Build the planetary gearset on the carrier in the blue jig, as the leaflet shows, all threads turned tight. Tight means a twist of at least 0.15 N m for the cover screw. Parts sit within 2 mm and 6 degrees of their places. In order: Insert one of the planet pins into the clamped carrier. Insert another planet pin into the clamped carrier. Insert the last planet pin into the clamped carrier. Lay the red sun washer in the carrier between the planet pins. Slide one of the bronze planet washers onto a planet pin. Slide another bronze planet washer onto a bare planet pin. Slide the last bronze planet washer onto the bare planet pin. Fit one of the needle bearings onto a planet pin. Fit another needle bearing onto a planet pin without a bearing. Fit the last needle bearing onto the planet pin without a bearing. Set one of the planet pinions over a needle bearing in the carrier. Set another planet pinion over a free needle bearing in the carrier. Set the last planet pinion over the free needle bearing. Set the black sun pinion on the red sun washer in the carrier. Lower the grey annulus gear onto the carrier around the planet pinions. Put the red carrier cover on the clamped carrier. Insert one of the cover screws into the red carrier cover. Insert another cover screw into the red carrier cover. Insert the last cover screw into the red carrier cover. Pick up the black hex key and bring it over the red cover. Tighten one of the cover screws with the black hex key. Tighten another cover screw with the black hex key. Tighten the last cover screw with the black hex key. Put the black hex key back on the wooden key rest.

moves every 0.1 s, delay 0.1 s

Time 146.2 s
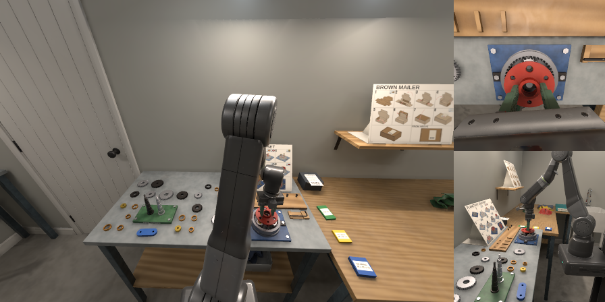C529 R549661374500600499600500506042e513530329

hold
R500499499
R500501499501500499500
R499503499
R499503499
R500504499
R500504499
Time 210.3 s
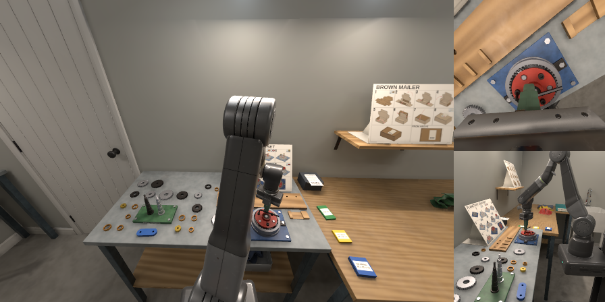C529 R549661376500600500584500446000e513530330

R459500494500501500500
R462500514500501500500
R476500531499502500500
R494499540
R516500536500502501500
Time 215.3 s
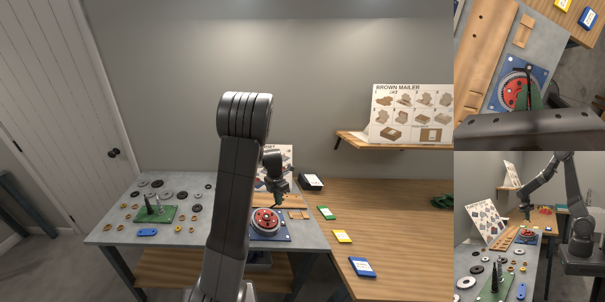C529 R563645377519598490542483411005e510528326

R543506510525517514500
R546509511526518512500
R547512512526518509500
R546515511525518506500
R536524508520514505500
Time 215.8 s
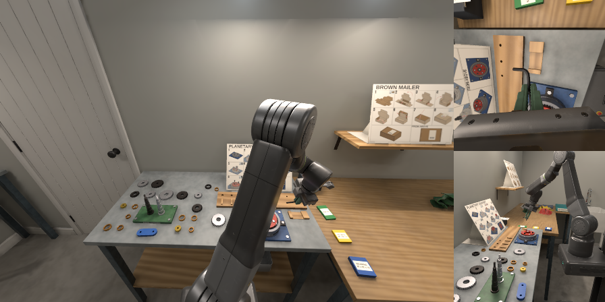C529 R588650384500594535509535407005e529532324

R523532505513509504500
R510537503506504502500
R501538501502501500500
R498535499
R498530499
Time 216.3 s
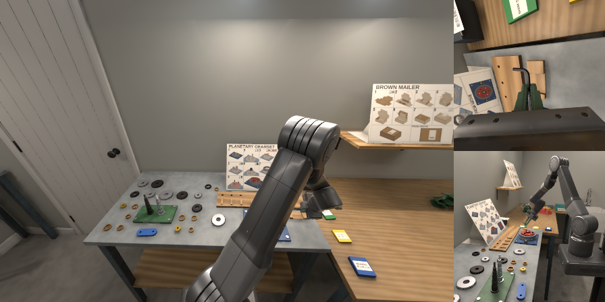C529 R597669386501586550496550414005e546542329

R499522499
R499514499
R499506499
hold
hold
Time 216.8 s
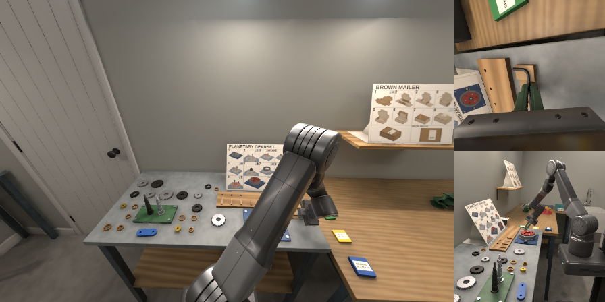C529 R597678386501586550497550414005e551548333

R499499500500500500510
hold
hold
hold
R498498498
R498489493
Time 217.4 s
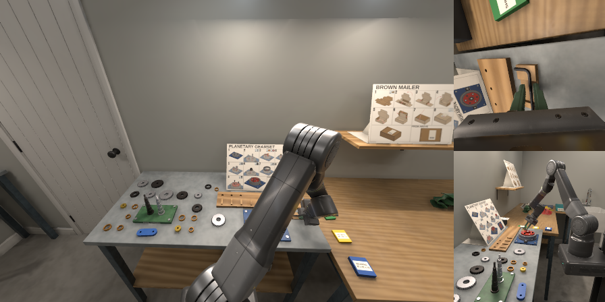C529 R597678386501586550497550414015e551548333

R497478488500500500535
R493468485
R488464485
R486462486
R488465487
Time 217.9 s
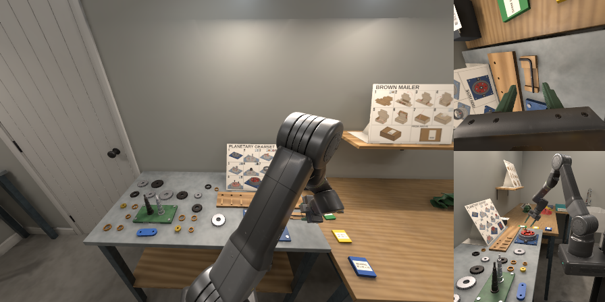C529 R593661379501586550497550414050e541536323

R490473489
R493481493
R496490497
hold
hold
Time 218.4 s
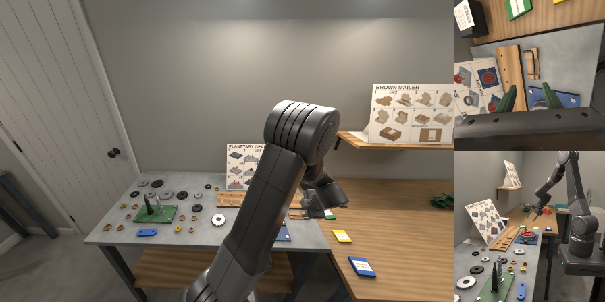C529 R590652375501586550496550414050e534531318

hold
R499499499
hold
hold
hold
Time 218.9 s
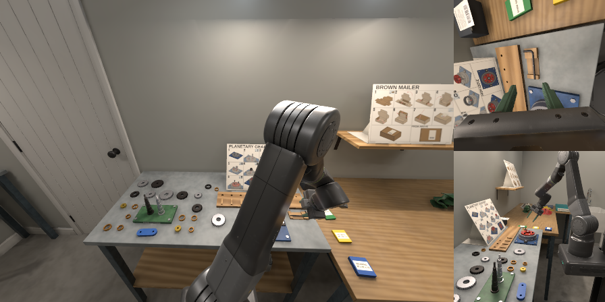C529 R590652375501586550496550414050e534531318

hold
hold
hold
hold
hold
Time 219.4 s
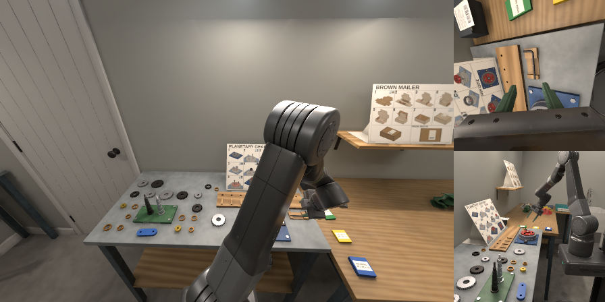C529 R590652375501586550496550414050e534531318

done
